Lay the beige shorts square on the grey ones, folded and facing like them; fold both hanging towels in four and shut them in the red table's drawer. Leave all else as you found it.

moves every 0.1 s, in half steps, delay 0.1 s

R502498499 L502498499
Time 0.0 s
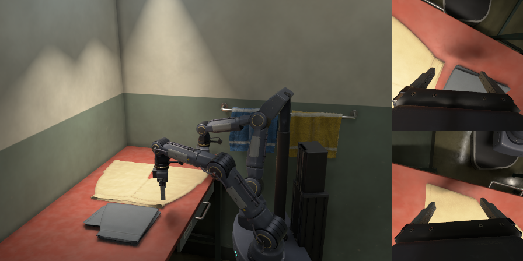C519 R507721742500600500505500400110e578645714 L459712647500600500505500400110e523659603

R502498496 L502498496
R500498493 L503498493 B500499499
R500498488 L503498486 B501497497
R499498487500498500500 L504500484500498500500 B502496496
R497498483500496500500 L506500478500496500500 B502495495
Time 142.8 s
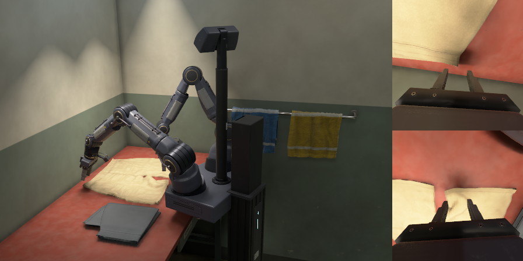C519 R454714722500600500492500400046e495588725 L347723717467594510479503402045e417622672

L497498490501494502500 B494516484
L498498492501494502500 B494515484
L499498494500494500500 B494515484
L499498494500494500500 B495515485
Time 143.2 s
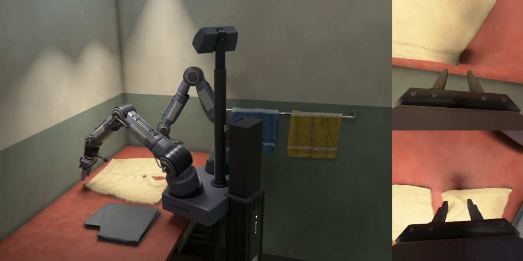C519 R455714718500600500487500401046e496588720 L347723717467594510478503402045e416622670

L498498492500494500500 B495515486
L499498494500494500500 B495515485
L499498494500494500500 B495514486
L499498494498494501500 B495513487
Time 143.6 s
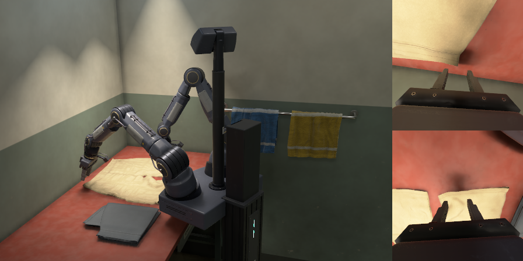C519 R456714714500600500483500402046e497588714 L346723716467594510478503402045e415622668

L497498495498494501500 B495512487
L499498494500496500500 B496512487
L499498494500496500500 B496512488
L499498494500496500500 B496511489
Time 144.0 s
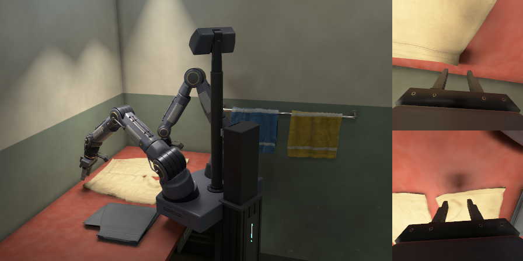C519 R457714712500600500479500402046e498588710 L346723717467594510478502402045e414623667

L499498494500496500500 B496510489
L500498496500496500500 B496510490
L498498497500496500500 B496509491
L499498494501496502500 B497508491
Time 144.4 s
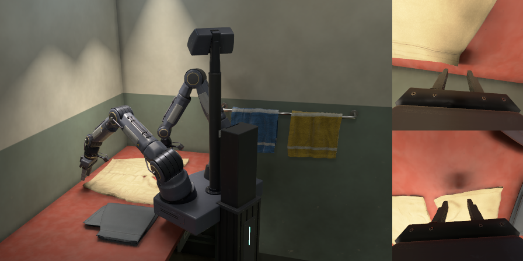C519 R457714709500600500476500403046e498588706 L346723716467594509478502402045e413623666

B497507492
L501498497500498500500 B498507493
B498506494
L498498497500498500500 B498506495
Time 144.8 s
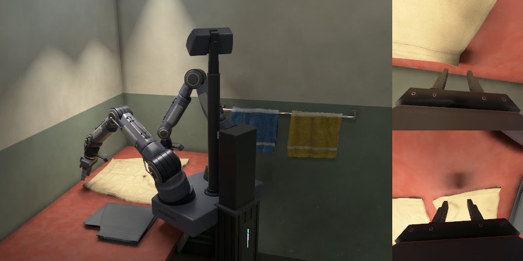C519 R457714707500600500474500404046e498588704 L346722716467594510478502402045e412623665

L501498497500498500500 B498505496
L501498497500498500500 B498504496
L502498499500498500500 B499502497
L502498499 B499502497
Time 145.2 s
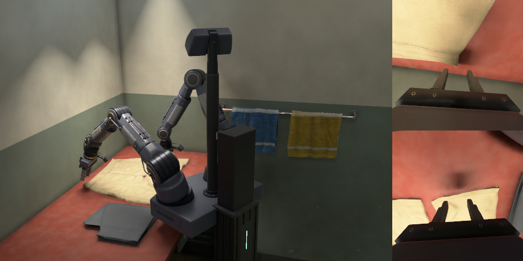C519 R457714706500600500473500404046e498588702 L346723716467594510478502402045e412623665

hold
hold
hold
hold
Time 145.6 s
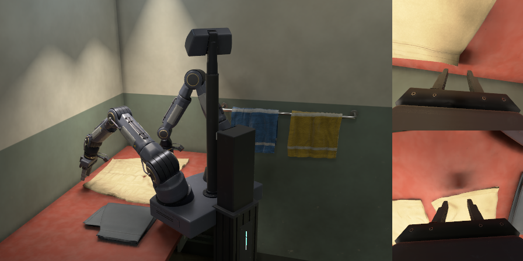C519 R457714706500600500472500404046e498588702 L346723716467594510478502402045e412623665

R496502486
R490508468
R484512449
R478516436
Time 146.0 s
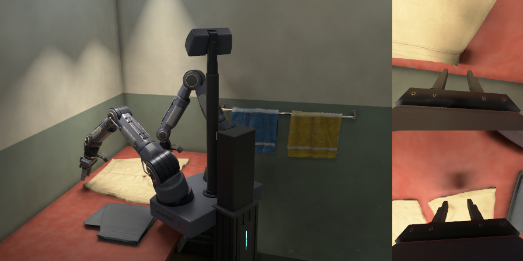C519 R455716700500600500472500404046e495589698 L346723716467594510478502402045e412623665

R475518431
R474518429
R475518431
R477518430
